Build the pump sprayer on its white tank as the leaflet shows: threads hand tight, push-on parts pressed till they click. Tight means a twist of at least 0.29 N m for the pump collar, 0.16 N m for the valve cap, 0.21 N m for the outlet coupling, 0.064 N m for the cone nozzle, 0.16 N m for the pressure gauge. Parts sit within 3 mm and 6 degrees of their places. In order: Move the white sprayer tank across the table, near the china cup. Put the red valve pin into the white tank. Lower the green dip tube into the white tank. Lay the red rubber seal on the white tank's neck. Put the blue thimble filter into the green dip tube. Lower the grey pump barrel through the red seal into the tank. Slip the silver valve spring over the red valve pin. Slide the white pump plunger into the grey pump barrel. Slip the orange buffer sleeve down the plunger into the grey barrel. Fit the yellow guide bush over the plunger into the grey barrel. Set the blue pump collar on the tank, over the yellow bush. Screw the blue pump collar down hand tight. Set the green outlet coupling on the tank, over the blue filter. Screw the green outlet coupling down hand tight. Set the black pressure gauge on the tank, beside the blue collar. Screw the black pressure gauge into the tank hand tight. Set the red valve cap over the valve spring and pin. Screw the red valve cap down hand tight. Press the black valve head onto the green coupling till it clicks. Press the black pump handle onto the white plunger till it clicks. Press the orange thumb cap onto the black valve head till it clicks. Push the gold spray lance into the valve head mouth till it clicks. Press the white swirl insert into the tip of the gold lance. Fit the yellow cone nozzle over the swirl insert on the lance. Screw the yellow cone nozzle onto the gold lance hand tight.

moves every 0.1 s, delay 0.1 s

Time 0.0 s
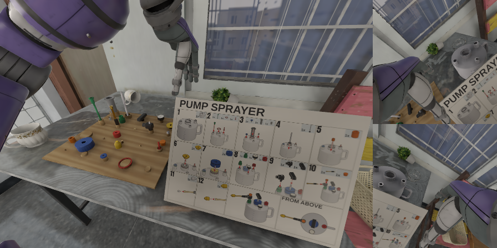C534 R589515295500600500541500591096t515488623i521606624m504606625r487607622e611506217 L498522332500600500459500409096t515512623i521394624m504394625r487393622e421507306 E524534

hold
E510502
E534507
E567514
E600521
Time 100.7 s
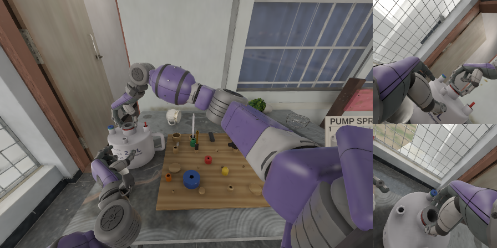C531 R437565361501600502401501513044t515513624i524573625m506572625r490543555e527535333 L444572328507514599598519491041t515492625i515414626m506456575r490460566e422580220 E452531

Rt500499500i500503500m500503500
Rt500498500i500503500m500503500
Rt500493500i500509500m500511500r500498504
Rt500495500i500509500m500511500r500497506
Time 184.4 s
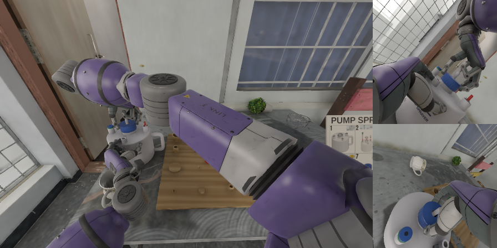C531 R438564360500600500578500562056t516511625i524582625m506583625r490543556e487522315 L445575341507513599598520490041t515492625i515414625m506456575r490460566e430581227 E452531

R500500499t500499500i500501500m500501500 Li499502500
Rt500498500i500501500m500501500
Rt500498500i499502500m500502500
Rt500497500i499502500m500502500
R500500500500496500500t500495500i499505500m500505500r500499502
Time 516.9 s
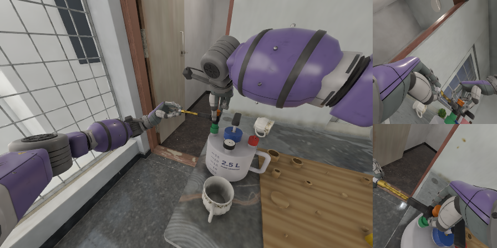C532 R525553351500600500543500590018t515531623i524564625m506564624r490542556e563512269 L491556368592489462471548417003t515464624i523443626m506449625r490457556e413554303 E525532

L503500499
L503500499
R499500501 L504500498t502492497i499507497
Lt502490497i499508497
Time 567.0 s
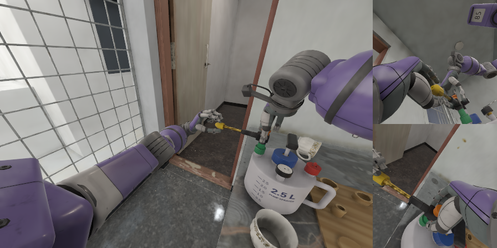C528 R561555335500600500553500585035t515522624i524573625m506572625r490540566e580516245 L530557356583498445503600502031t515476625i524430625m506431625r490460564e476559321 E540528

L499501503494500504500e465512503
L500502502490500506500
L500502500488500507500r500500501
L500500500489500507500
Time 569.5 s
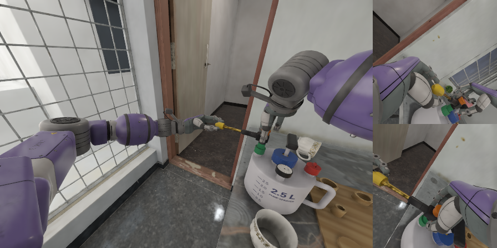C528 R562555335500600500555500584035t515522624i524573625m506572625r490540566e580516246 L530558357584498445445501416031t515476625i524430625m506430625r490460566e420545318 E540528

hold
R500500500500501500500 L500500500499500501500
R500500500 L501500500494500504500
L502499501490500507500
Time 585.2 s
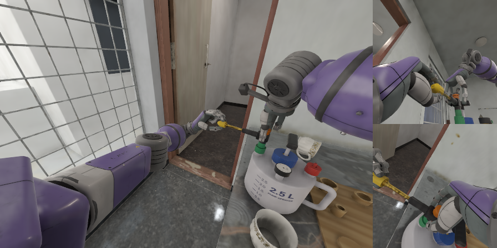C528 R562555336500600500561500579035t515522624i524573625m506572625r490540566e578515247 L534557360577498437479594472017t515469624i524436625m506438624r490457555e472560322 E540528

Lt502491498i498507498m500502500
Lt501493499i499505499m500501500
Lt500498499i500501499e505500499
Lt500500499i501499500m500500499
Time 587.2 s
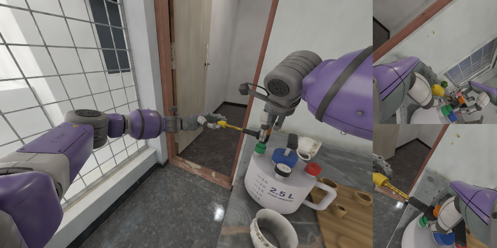C528 R562555336500600500561500579035t515522624i524573625m506572625r490540566e578515247 L534558360577498436436497423030t515475624i524430625m506430625r490460566e431542323 E540528

L499500501490499509500
L500500501498500502500
hold
hold
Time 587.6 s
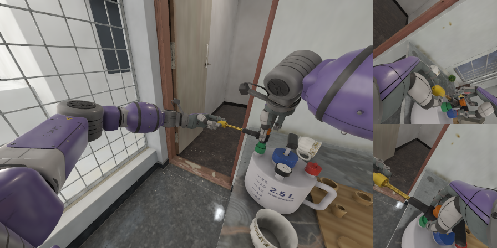C528 R562555336500600500561499579035t515522624i524573625m506572625r490540566e578515247 L533558361577498437438478425030t515475624i524430625m506430625r490460566e429535323 E540528

Li500501500
L501499500t500496501i500505500m500504501
Li500505500
Lt500499500i500505500m500505500
Lt500498500i500501500m500501500
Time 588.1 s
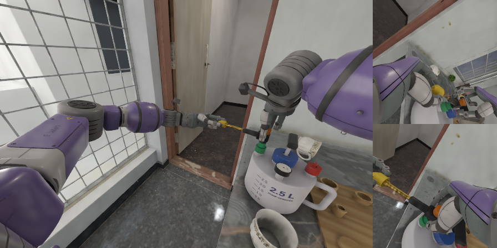C528 R562555336500600500561499579035t515522624i524573625m506572625r490540566e578515247 L534557361577498436438478425024t515473625i524435626m506434626r490460566e430535323 E540528

Lt500494498i500502499m500502499
L500500499502500498500t501487497i499505498m500505498r500500497
L500500499513500489500t502482495i499508498m500508497
L500500500526499479500i499509498
L501500500535499471500r500500497
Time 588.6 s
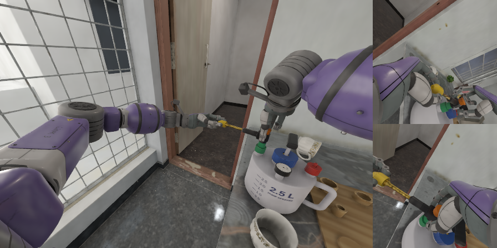C528 R562555336500600500561499579035t515522624i524573625m506572625r490540566e578515247 L534557360577498436436488424018t515469624i523436625m506437625r490460563e430538323 E540528

L501500500539499467500i499510497e528534503
L500500500540499466500t501485495r500500497
L500500500539499467500r500499497
L500501500528499475500
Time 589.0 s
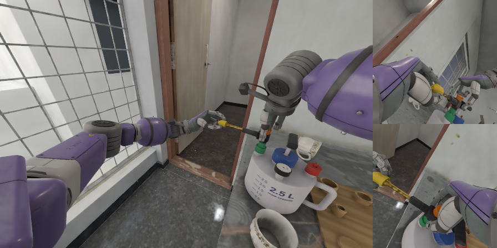C528 R562555336500600500561499579035t515522624i524573625m506572625r490540566e578515247 L534557361577499436452566442017t516469624i524437625m506437625r490460560e447555324 E540528

L500501500518499484500
L500500500513500489500r500499498
L500499500512500490500
L501499500511500490500
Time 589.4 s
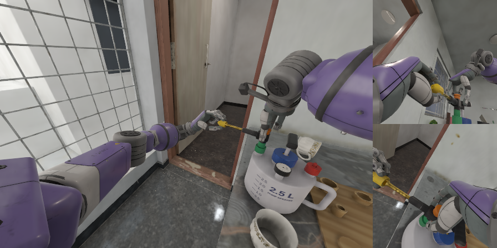C528 R562555336500600500561499579035t515522624i524573625m506572625r490540566e578515247 L534557361578499437472589463017t516469624i524437625m506437625r490458557e462559323 E540528

L500500499508500493500i498509497r500499499
hold
hold
Lt500487496e511499499
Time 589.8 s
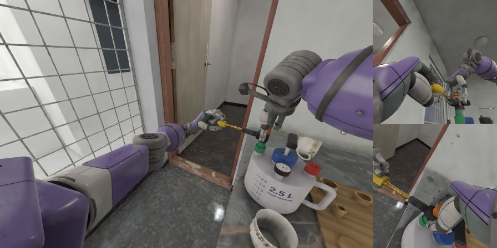C528 R562555336500600500561500579035t515522624i524573625m506572625r490540566e578515247 L534557361578498437479594472017t516469624i524437625m506437625r490457556e471560322 E540528

Lt500494498i499504499m500503499
Lt500501500i500499500m500499500
Le496501501
Lt500501500i500498500m500498500
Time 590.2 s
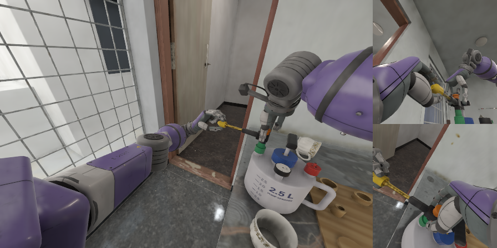C528 R562555336500600500561500579035t515522624i524573625m506572625r490540566e578515247 L534558361578498437479594472019t515470624i524436625m506437625r490457556e474560321 E540528

L501500500499500501500t500502500i500498500m500498500
L501500501496500504500t500504500i500496500m500496500
L500500501492500507500
L499500500490500508500r500501502
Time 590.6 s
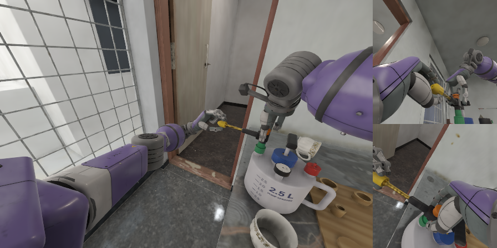C528 R562555336500600500561500579035t515522624i524573625m506572625r490540566e578515247 L534558361577499437477592470024t515473624i524433625m506434625r490457556e468560322 E540528

L499500500489500509500m500498500r500501505
L500500500489500509500t500501500r500503506
L500500500487500511500r500502506
L499500501476501520500r500501505e459482501
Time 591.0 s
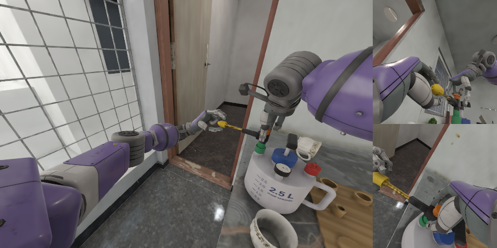C528 R562555336500600500561499579035t515522624i524573625m506572625r490540566e578515247 L534557361577498437465582455029t515475624i524431625m506431625r490459560e454558324 E540528

L499500501464501530500
L499500500459500534500t500501500r500500502
L499500499460500534500e467460498
L499501500463500532500
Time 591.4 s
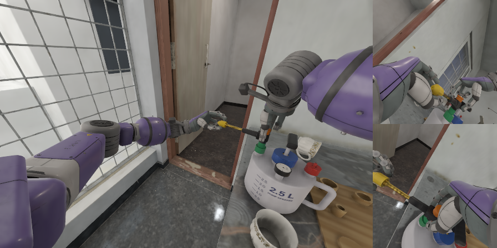C528 R562555336500600500561499579035t515522624i524573625m506572625r490540566e578515247 L534557360577498436441535427030t515475624i524431625m506431625r490460565e435548323 E540528

L499500501470500525500
L499500502483500514500
hold
hold
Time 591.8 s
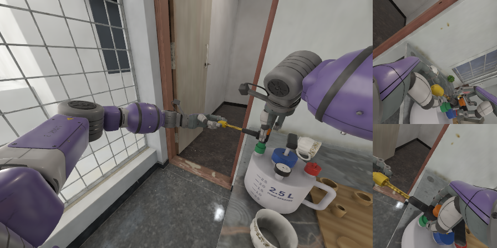C528 R562555336500600500561500579035t515522624i524573625m506572625r490540566e578515247 L534558361577498437438478425031t515476624i524431625m506431625r490460566e430535323 E540528

hold
L501499500t500496500i500505500m500504500
L501499501501501500500
Li500505500
L500500501500500500500t500502500i500504500m500504500
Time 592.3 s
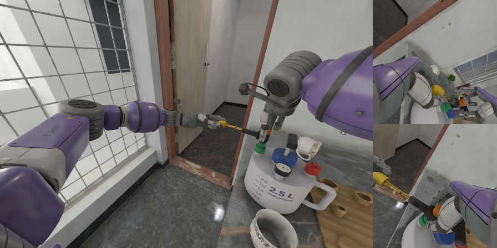C528 R562555336500600500561499579035t515522624i524573625m506572625r490540566e578515247 L534557361577499436437478425024t515473624i524435625m506434625r490460566e430535323 E540528

Lt500501500i500501500m500499500
L500500500502500498500t500495499i499502499m500501499r500500499
L500500500513500489500t501487497i499505498m500504498r500500497
L501500500525499479500t500501501i500501501m500501501r500500501
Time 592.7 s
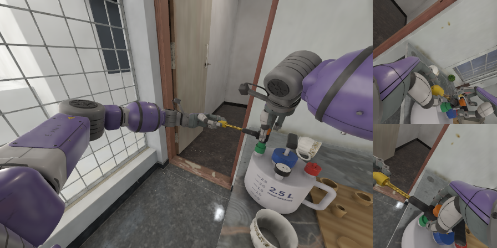C528 R562555336500600500561499579035t515522624i524573625m506572625r490540566e578515247 L534557361577498436437480425023t515473624i524437625m506435624r490460565e430535323 E540528

L501501500534499471500t500500501i500501500m500499501
L500500500540499467500t500493499i499504499m500501500r500499500e528535503
L500500500540499466500t501485496i499507498m500505498r500500497
L501500500537499467500t501484495i499506498
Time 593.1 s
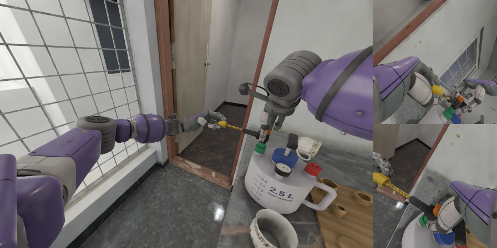C528 R562555336500600500561499579035t515522624i524573625m506572625r490540566e578515247 L534557361577500436442541430020t515472624i523438625m506436625r490460566e437548324 E540528

L500501499528499475500t501484495i499509497m500509497r500500497
L500501499518500484500r500500497
L500500499512500489500t500487496m500508497
L501500500511500491500t500486496i499508498r500499497
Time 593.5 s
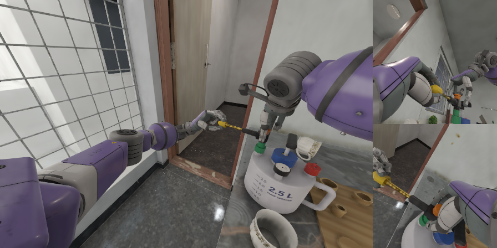C528 R562555336500600500561499579035t515522624i524573625m506572625r490540566e578515247 L534558361577499437466584457017t516470624i524439625m506436625r490460561e456558324 E540528

L501500500510500492500t500490497i499505498m500506498
L501499499508500493500t500488497i499506499r500499497e548502492
L500499498505501496500t500486496i498507498m499507498e537501492
L500500497t500484495m499508497r500499498
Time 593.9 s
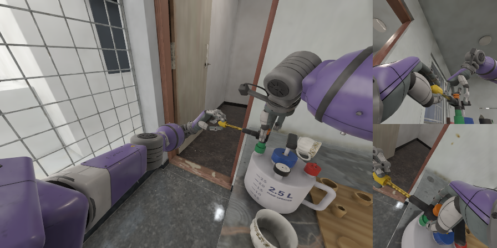C528 R562555336500600500561499579035t515522624i524573625m506572625r490540566e578515247 L534557361578499437477593470017t516470624i524440625m507437625r490459558e473560321 E540528

Lt500487497i499506498m500507498
Lt500490497i499505498m500505498r500499499
Lr500499499
hold
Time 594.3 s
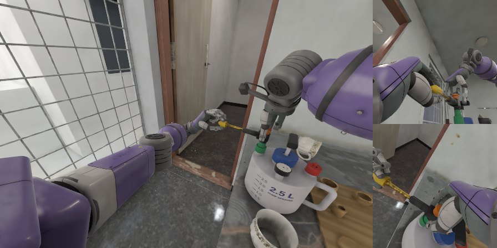C528 R562555336500600500561499579035t515522624i524573625m506572625r490540566e578515247 L534557360577499436478593472018t515471624i523440625m506437625r490457556e476559321 E540528

R500500500499501500500 Lt500495499i500502500m500502500
R501500501499503500500 Lt500500501i501500500m501500500r500501501e496500501
R502500501500503500500 Lt500501500i500499500m500499500e492500502
Lt500501500i500498500m500498500e490500502
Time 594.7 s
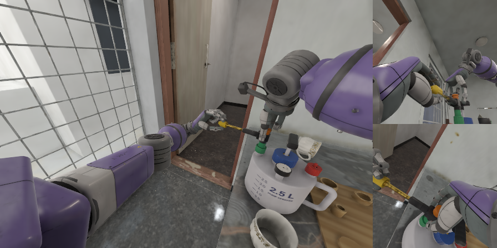C528 R563555336500600500563500577035t515522624i524573625m506572625r490540566e577515248 L534557360577499436478593472020t515472625i524439625m506436625r490458556e475560321 E540528

Lt500502499i500498500m500498500
Lt500503500i500497500m500497500
L501500501498500501500t500504500i500493500m500495500r500501503
L500500501493500505500m500497500r500501505
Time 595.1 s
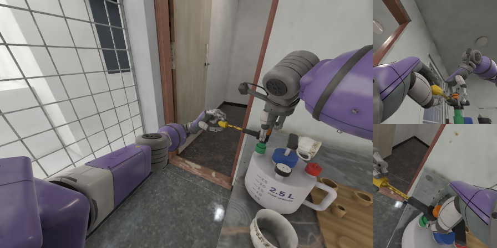C528 R563555336500600500564500577035t515522624i524573625m506572625r490540566e577515248 L534557360577499436478593471025t515474624i524436625m506433625r490458557e473560321 E540528

L499500500491500508500t500501500m500498500r500502506
L498500500490500509500r500501506
L500500500490500509500
L500500501490500508500r500500503
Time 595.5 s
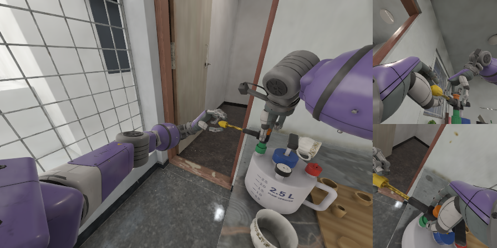C528 R563555336500600500564500577035t515522624i524573625m506572625r490540566e577515248 L534557360577499436467585459031t515476624i524431625m506430625r490460564e458559324 E540528

L500500501483500514500e466486501
L499500501470500525500
L498500500461500533500
L499500499459501536500e460460498
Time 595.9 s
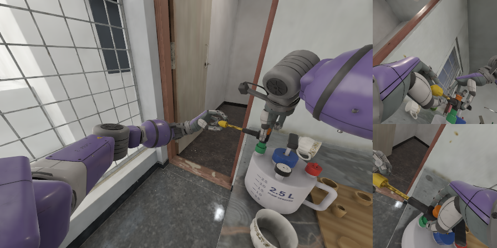C528 R563555336500600500564500577035t515522624i524573625m506572625r490540566e577515248 L534557361577498436443543430031t515476624i524431625m506430625r490460566e438549324 E540528

L499501500462501533500
L499500501466500529500
L499500501476499521500
L499499502490499510500
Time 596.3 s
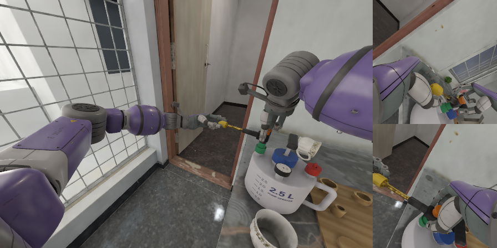C528 R563555336500600500564500577035t515522624i524573625m506572625r490540566e577515248 L534558361577498436436484424031t515476624i524431625m506430625r490460566e431538323 E540528

L500500501
L501500500500500500500
hold
hold
hold
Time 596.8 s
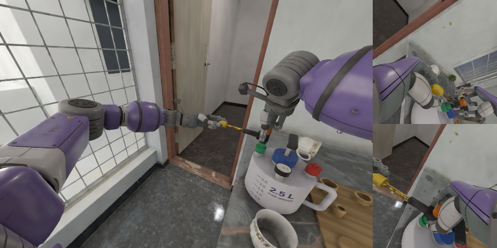C528 R563555336500600500564500577035t515522624i524573625m506572625r490540566e577515248 L534558361577499437438477425031t515476624i524431625m506430625r490460566e430535323 E540528

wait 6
L501501501
L503502502501500499500
hold
hold
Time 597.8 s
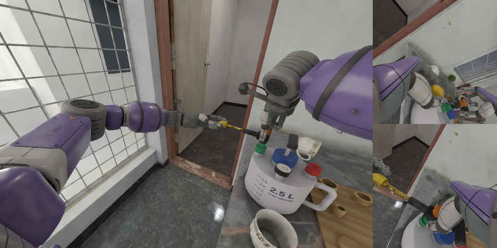C528 R563555336500600500564500577035t515522624i524573625m506572625r490540566e577515248 L535558361577499436438478425031t515476624i524431625m506430625r490460566e431535324 E540528

hold
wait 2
L500501501500502499500t500495500i500505500m500505500
L500501501499503498500
L501500500499502499500i500505500m500505500
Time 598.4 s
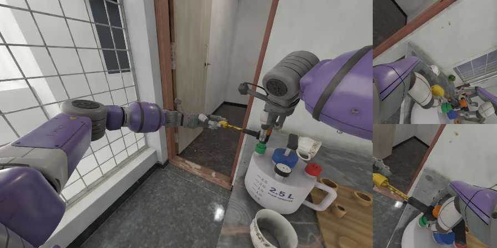C528 R563555336500600500564500577035t515522624i524573625m506572625r490540566e577515248 L535558362577498436437479425029t515475624i524432625m506431625r490460566e432536324 E540528

Lt500499500i500501500m500501500
Lt501496499i500502499m500501499r500500499
L500500500502500498500t501489497i499504498m500504498r500500497
L500500500515500487500t501487496i499506498m500505498
